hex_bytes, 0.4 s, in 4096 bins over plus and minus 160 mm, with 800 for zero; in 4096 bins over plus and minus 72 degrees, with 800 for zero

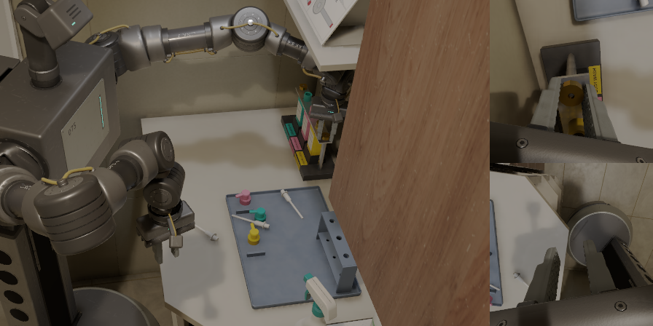R -103 1052 864, 0 100 0, -84 0 -54, 28. L 310 1164 1425, 0 100 0, -98 0 18, 25. Base. Camera 1327, 4 67 74, 100 -6 0

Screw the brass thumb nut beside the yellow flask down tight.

800800800800800800BFB80D7FE8028047FEAD3A3C800800800
